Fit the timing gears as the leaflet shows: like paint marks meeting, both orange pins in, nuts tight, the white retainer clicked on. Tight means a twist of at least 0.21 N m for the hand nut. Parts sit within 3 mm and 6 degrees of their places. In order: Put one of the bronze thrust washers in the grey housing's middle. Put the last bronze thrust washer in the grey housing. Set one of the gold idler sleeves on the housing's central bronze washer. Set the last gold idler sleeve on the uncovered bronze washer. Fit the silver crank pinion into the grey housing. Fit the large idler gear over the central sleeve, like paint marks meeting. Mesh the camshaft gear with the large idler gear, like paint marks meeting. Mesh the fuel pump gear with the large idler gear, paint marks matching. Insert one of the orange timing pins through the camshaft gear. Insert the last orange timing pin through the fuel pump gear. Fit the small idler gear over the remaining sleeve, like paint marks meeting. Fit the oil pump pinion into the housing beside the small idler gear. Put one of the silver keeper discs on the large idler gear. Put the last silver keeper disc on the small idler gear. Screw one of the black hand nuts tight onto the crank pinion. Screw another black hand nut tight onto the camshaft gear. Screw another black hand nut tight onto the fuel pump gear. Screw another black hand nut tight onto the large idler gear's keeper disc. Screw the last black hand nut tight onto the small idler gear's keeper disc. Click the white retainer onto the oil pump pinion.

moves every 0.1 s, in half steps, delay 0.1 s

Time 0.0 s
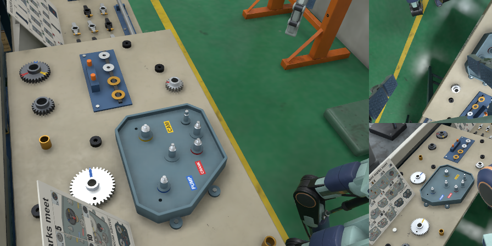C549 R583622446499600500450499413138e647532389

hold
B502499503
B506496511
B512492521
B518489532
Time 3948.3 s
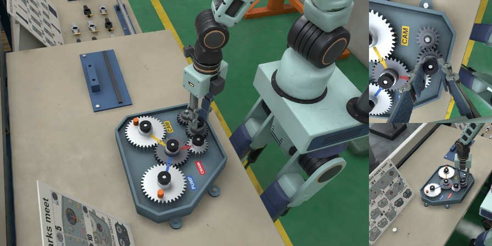C549 R524679410500600500572500570031e570535416

hold
hold
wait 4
R500500500500500500478
hold
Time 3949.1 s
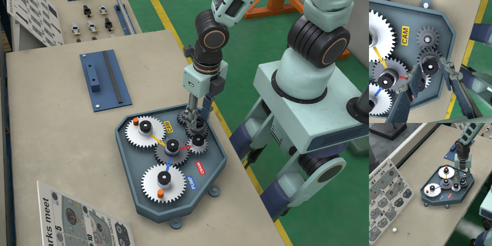C549 R524679410500600500572500570040e570535416

hold
hold
hold
hold
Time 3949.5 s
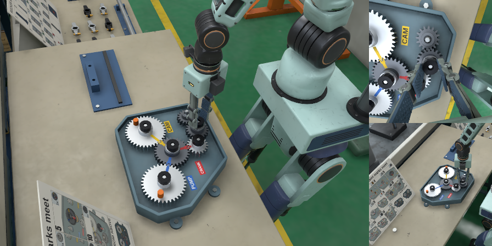C549 R524679410500600500572500570032e570535416

hold
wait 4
R500500500500500500515
R500500500500500500509
hold
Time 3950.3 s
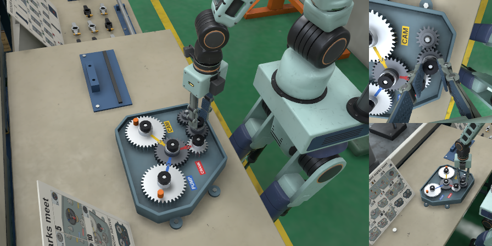C549 R524679410500600500572500570034e570535416

hold
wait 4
R500500500500500500478
hold
hold
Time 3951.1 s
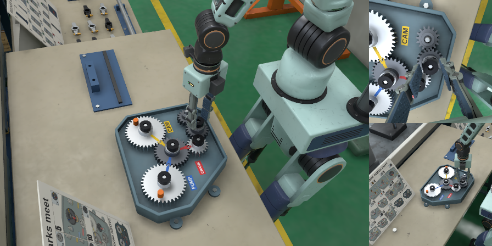C549 R524679410500600500572500570039e570535416

hold
hold
hold
hold
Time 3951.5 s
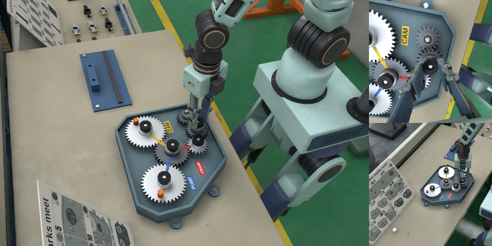C549 R524679410500600500572500570031e570535416

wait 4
R500500500500500500514
R500500500500500500509
hold
hold
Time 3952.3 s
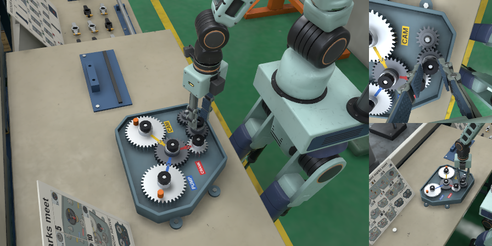C549 R524679410500600500572500570040e570535416

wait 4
R500500500500500500478
hold
hold
hold
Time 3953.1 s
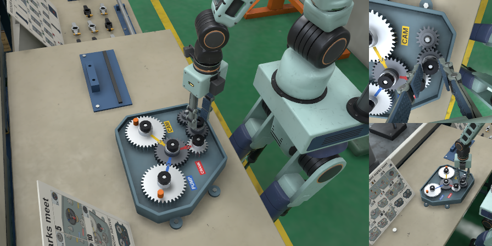C549 R524679410500600500572500570033e570535416

hold
hold
hold
hold
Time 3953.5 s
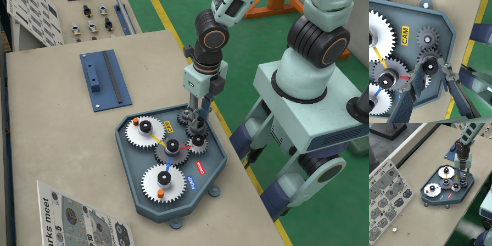C549 R524679410500600500572500570031e570535416

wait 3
R500500500500500500515
R500500500500500500509
hold
hold
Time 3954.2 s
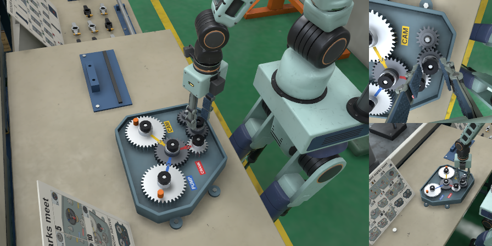C549 R524679410500600500572500570040e570535416

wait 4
R500500500500500500478
hold
hold
hold
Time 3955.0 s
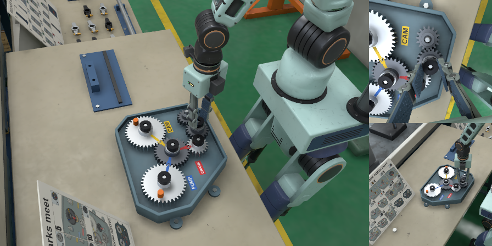C549 R524679410500600500572500570032e570535416

hold
hold
hold
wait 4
R500500500500500500514
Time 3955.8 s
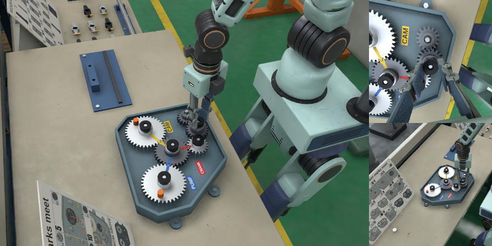C549 R524679410500600500572500570031e570535416

R500500500500500500509
hold
hold
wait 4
R500500500500500500478
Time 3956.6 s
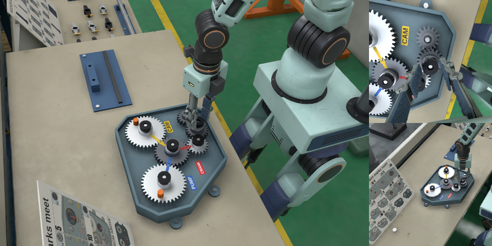C549 R524679410500600500572500570040e570535416

hold
hold
hold
hold
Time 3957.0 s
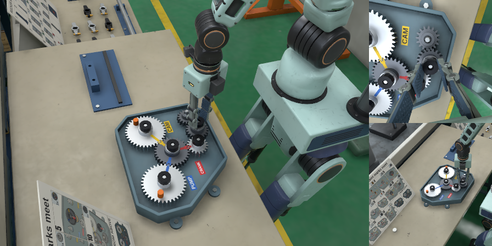C549 R524679410500600500572500570032e570535416

hold
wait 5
R500500500500500500515
R500500500500500500509
hold
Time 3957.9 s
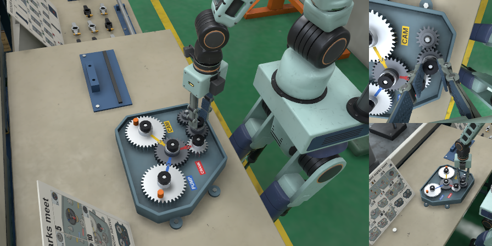C549 R524679410500600500572500570032e570535416

hold
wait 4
R500500500500500500478
hold
hold
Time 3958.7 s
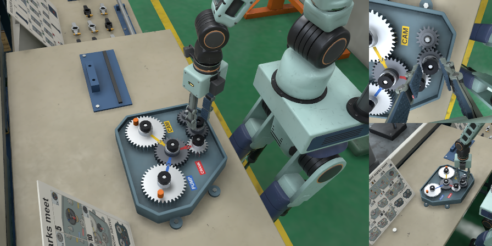C549 R524679410500600500572500570038e570535416

hold
hold
hold
hold
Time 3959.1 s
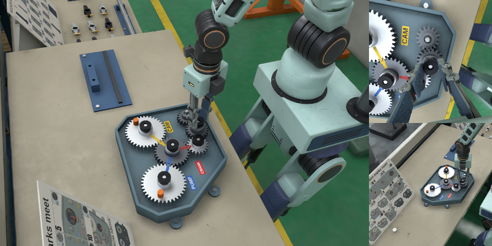C549 R524679410500600500572500570031e570535416

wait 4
R500500500500500500515
R500500500500500500509
hold
hold
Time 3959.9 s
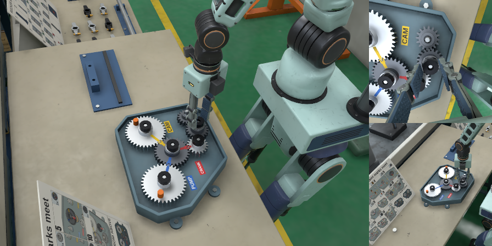C549 R524679410500600500572500570041e570535416

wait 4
R500500500500500500478
hold
hold
hold
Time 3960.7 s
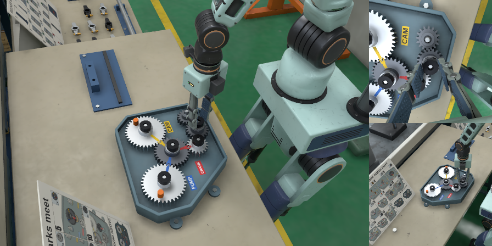C549 R524679410500600500572500570032e570535416

hold
hold
hold
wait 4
R500500500500500500514
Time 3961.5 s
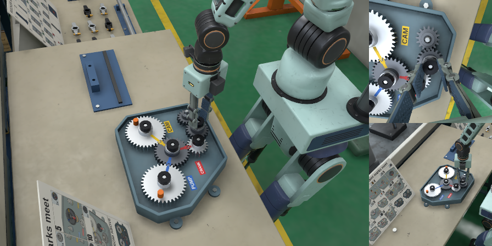C549 R524679410500600500572500570031e570535416

R500500500500500500509
hold
hold
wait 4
R500500500500500500478
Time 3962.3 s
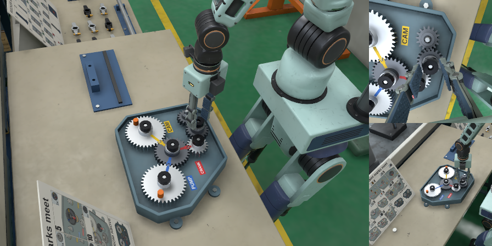C549 R524679410500600500572500570040e570535416

hold
hold
hold
hold
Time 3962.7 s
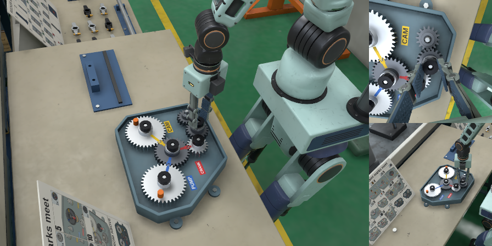C549 R524679410500600500572500570032e570535416

hold
hold
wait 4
R500500500500500500515
R500500500500500500509
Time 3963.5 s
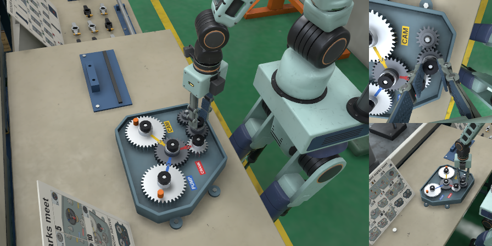C549 R524679410500600500572500570032e570535416

hold
hold
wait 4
R500500500500500500478
hold
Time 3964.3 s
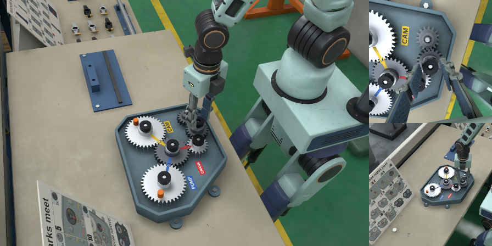C549 R524679410500600500572500570040e570535416

hold
hold
hold
hold
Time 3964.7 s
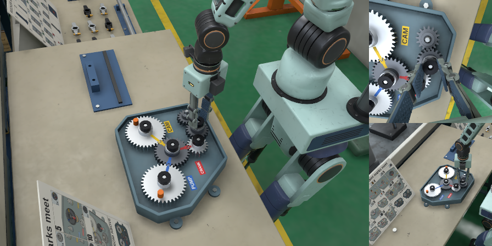C549 R524679410500600500572500570031e570535416

hold
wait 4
R500500500500500500514
R500500500500500500509
hold
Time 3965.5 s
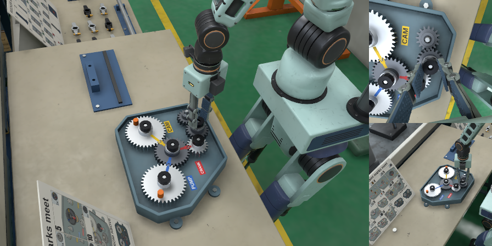C549 R524679410500600500572500570037e570535416

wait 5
R500500500500500500478
hold
hold
hold
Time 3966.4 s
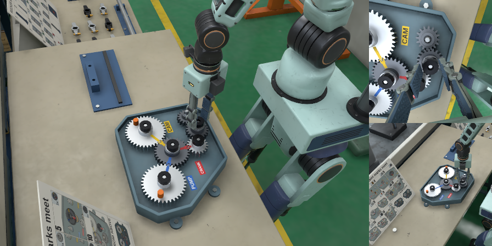C549 R524679410500600500572500570034e570535416

hold
hold
hold
hold
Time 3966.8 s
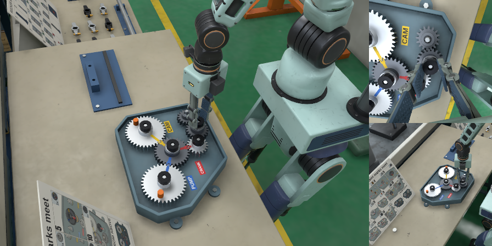C549 R524679410500600500572500570031e570535416

hold
hold
hold
R500500500500500500514
R500500500500500500509
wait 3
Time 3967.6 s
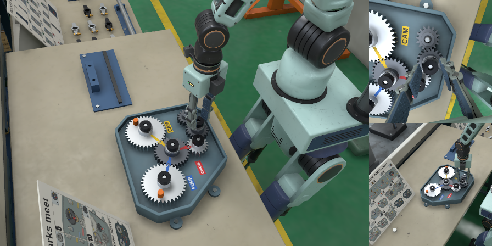C549 R524679410500600500572500570040e570535416

hold
hold
hold
R500500500500500500478
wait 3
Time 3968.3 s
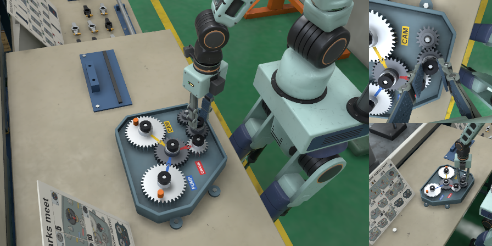C549 R524679410500600500572500570032e570535416

hold
hold
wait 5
R500500500500500500514
R500500500500500500509
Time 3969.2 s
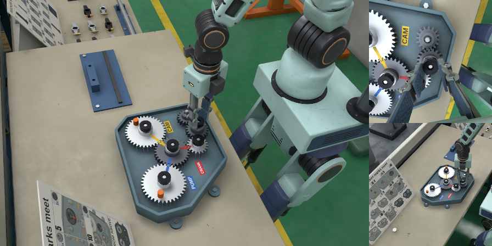C549 R524679410500600500572500570031e570535416

hold
hold
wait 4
R500500500500500500478
hold
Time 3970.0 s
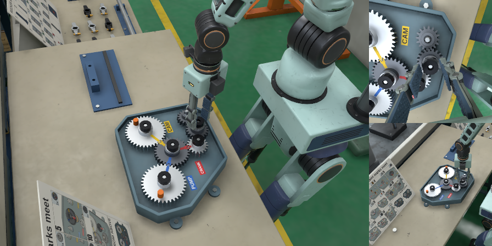C549 R524679410500600500572500570040e570535416

hold
hold
hold
hold
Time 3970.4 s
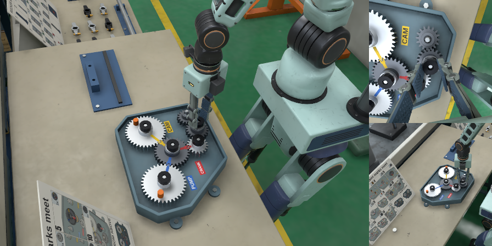C549 R524679410500600500572500570032e570535416

hold
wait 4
R500500500500500500515
R500500500500500500509
hold
